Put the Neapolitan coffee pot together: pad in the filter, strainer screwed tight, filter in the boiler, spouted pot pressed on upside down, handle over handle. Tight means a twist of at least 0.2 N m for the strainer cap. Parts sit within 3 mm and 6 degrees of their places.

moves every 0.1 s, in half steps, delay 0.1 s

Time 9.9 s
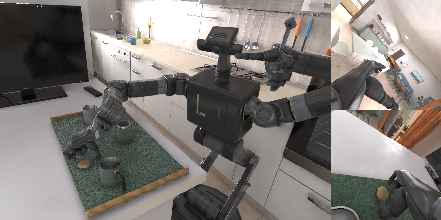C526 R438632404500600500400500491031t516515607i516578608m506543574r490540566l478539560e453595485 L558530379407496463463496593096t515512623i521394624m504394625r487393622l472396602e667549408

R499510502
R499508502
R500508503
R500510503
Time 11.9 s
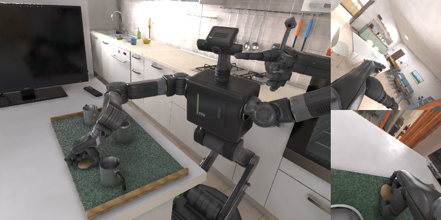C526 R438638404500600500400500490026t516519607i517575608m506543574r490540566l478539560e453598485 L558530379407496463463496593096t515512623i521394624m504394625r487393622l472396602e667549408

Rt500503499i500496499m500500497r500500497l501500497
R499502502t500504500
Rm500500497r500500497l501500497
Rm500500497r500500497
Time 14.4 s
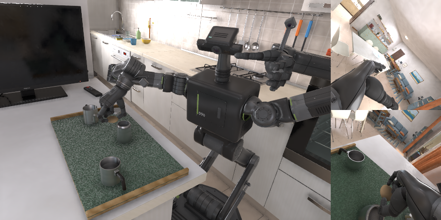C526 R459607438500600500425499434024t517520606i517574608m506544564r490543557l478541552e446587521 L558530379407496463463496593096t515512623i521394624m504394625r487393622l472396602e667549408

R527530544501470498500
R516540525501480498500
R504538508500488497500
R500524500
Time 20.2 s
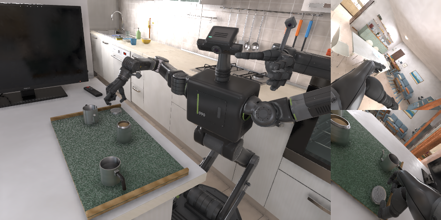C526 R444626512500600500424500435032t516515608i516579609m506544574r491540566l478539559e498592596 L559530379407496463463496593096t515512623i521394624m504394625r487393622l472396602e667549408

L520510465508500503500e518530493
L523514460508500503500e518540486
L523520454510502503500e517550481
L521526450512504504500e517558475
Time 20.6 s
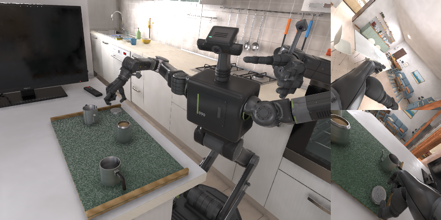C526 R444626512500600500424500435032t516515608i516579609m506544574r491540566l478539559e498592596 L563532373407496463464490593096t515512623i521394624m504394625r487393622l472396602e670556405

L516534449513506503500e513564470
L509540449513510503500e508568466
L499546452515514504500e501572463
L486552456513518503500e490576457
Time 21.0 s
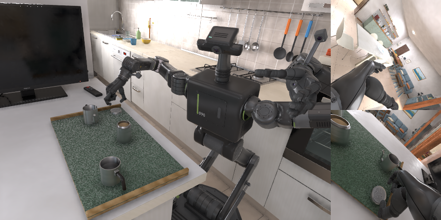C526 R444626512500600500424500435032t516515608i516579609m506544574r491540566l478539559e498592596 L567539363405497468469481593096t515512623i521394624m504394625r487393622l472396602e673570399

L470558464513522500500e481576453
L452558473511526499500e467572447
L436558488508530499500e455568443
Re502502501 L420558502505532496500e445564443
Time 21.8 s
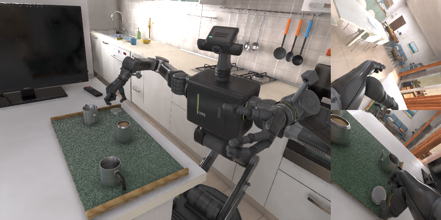C526 R444626512500600501424500435032t516515608i516579609m506544574r491540566l478539559e498592596 L542562360401502510510471595096t515512623i521394624m504394625r487393622l472396602e656599376

L389538582486542489500e411510455
L397536592483542489500e406500461
R500498500 L405534601480542490500e409492468
L416536602477540490500e413484476
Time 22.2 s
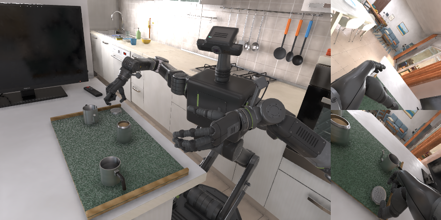C526 R444626512500600501424500435032t516515608i516579609m506544574r491540566l478539559e498592596 L518571379410511541538478590096t515512623i521394624m504394625r487393622l472396602e636602366

L426534602475536491500e419476481
L439536599476534492500e424472487
L451536591477530490500e430470492
L461536581477528490500e437470497
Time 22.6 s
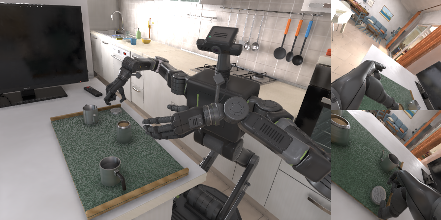C526 R443626512500600501424500435032t516515608i516579609m506544574r491540566l478539559e498592596 L502580402425526561561490579096t515512623i521394624m504394625r487393622l472396602e618597362

L470532568479524491500e447470500
L479530560482520494500e456472501
L485526546484516495500e463480502
L490520535487512497500e472482504
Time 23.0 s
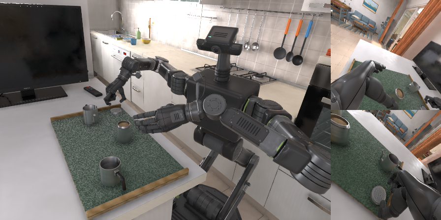C526 R443626512500600501424500435032t516515608i516579609m506544574r491540566l478539559e498592596 L495588418440541569574497567096t515512623i521394624m504394625r487393622l472396602e606591361

L496512522492508497500e483486502
L500504510e492492501
L500502503498500499500
hold
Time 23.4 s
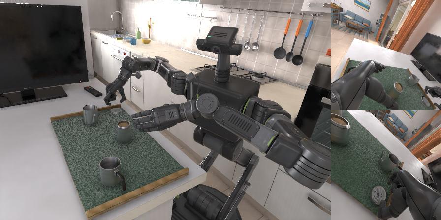C526 R443626512500600500424500435032t516515608i516579609m506544574r491540566l478539559e498592596 L493592424445547569578499562096t515512623i521394624m504394625r487393622l472396602e602588362

hold
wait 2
L502498497
hold
L502496497
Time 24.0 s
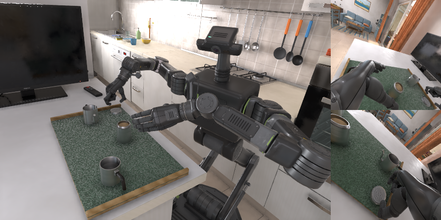C526 R443626512500600500424500435032t516515608i516579609m506544574r491540566l478539559e498592596 L493592424445547569578500562096t515512623i521394624m504394625r487393622l472396602e601588362

hold
hold
L490510507
L474522518
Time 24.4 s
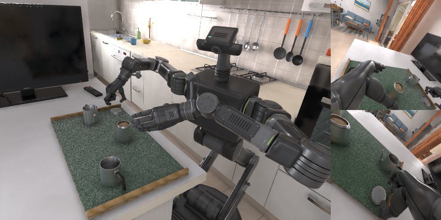C526 R443626512500600500424500435032t516515608i516579609m506544574r491540566l478539559e498592596 L493591424445547569578500562096t515512623i521394624m504394625r487393622l472396602e602588362

L458536528
L450542532
L446552537502500501500
L448558535
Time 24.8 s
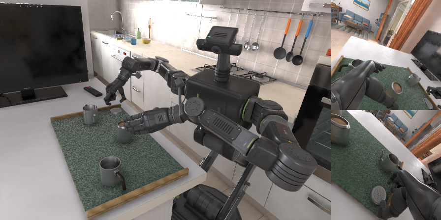C526 R443626512500600500424500435032t516515608i516579609m506544574r491540566l478539559e498592596 L483600430445547569578500562096t515512623i521394624m504394625r487393622l472396602e591592363

L462562526
L478562516e473544512
L492554507
L499540502
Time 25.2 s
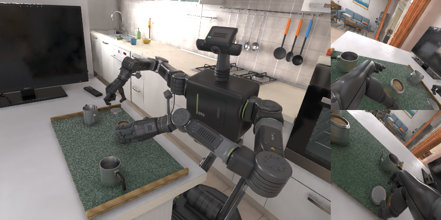C526 R443626512500600501424500435032t516515608i516579609m506544574r491540566l478539559e498592596 L476613436445547569578500562096t515512623i521394624m504394625r487393622l472396602e581603366

L503520500
L503506500
hold
hold
hold
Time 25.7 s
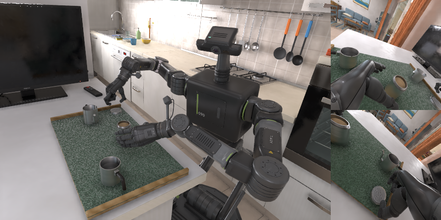C526 R443626512500600500424500435032t516515608i516579609m506544574r491540566l478539559e498592596 L476617436445547569578500562096t515512623i521394624m504394625r487393622l472396602e581607367

Rt500498504i500503505m500500505
Rt501492511i502512513m499504522
Rt501483514i502520514m499527543
Rt499479510i504520508m500552543
Rt500484504i506509503m501554525
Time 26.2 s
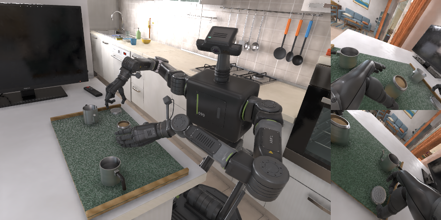C526 R443626512500600500424500435062t517501622i517598624m505558611r491540566l478539559e498592596 L476617436445547569578500562096t515512623i521394624m504394625r487393622l472396602e581607367

Rt499491500i506504500m501529506
Rm501515499
hold
Rt499503501i500499500m500501500 Lm500501500r500501500
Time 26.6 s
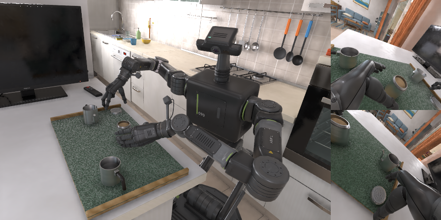C526 R443626512500600500424500435096t515489623i524605625m506603625r491540566l478539559e498592596 L476617436445547569578500562096t515512623i521394624m504394625r487393622l472396602e581607367

R501502498t500510501i500493501m500491500 L496504505t500494501i500506501m500506500r500506500l500504502
R502510497t500514501i500489501m500488500 L489510514t500489501i500511501m500512500r500512500l500509504
R504518498i500493499m500489500 L481518525500502500500t500488501i500512501m500512500r500512500
R503522500t500503500i500496498m500495500 L474524533t500495501i500502500m500501500r500506500l500504502
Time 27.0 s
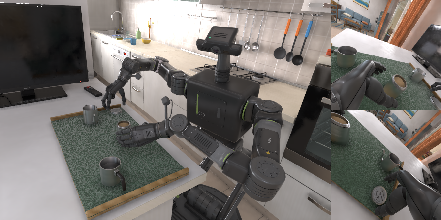C526 R443628512500600500424500435079t515500625i524594627m506594625r491540566l478539559e498592596 L474619438445547569578500562085t515503624i521404626m504403625r488403622l472402605e579608368

R501522498t500505500i500503499m500496500 L473526535t500483501i500508501m500503500r500504500l501504502
R503520500t500515500i500498501m500492500r500500498l501501498 L474526533t500497500i500504500m500504500r500503500
R503514500t500503500i500497500m500498500r499500500l501500500 L481520528t500491500i500505500
R501510498t500495500m500502500l500500501 L487514520t500505499i500498499m500502500
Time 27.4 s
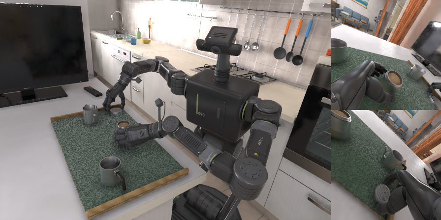C526 R444633512500600501424500435063t515511625i524592626m506586625r490540565l479539558e499592596 L468625446446547570579500561068t515493625i521411626m504408625r488409622l473407608e571614373

R501504498r500500501 L493508510t500495500i500502500m500502500
L498502503t500505499i500499500m500501500
Rm500501500 Li500499500l500501500
hold
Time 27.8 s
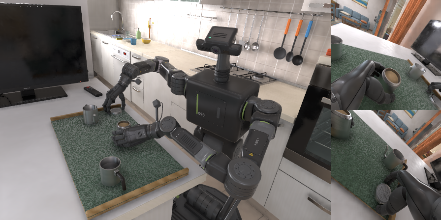C526 R444634512500600500424500435072t515503625i524590625m506590625r490540566l478539560e499592596 L466626448446547570579500562068t515493625i521411626m504410625r488409622l473408608e568616375

Ll500501501
Ll500501501
hold
Ll500499500
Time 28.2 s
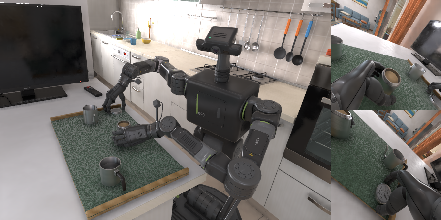C526 R444634512500600500424500435072t515503625i524590625m506590625r490540566l478539560e499592596 L466626448446547570579500562072t515496624i521410626m504410625r488409622l473409609e568616375

R504498498
hold
hold
Rt500499500m500499500 Lt500498500l500501500
Rt500503500i500495500m500495500 Lt500494500i500504500m500505500r500505500l500505501
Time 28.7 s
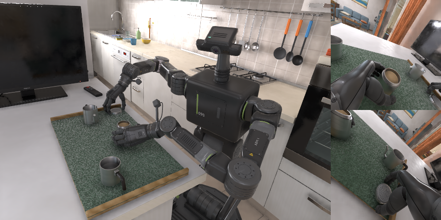C526 R444634512500600500424500435072t515503625i524590625m506590625r490540566l478539560e499592596 L466626448446547570579500562072t515496624i521410626m504410625r488409622l473409609e568616375

hold
Ri500495500m500495500 Lt500495500i500504500m500505500r500505500l499501499
Rt500503500i500495500m500495500 Lt500495500i500504500m500505500r500505500l499498499
Rt500503500i500495500m500495500 Lt500495500i500504500m500505500r500505500l499497498
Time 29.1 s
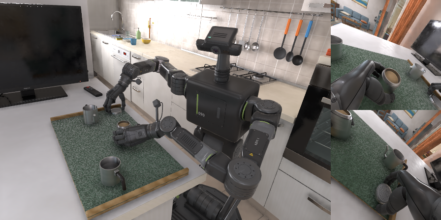C526 R444634512500600500424500435064t515506625i524584625m506584625r490540566l478539560e499592596 L466626448446547570579500562061t515490624i521414626m504416625r488415622l474417611e568616375

Rt500503500i500495500m500495500 Lt500501500i500504500m500505500r500505500l499497498
Rt500503500i500495500m500495500 Lt500501500i500505500m500500499r500505500l499495498
Rt500503500i500495500m500495500 Li500505500m500499500r500505500l499492498
Rt500499500i500499500m500499500 Li500505500m500499500r500505500
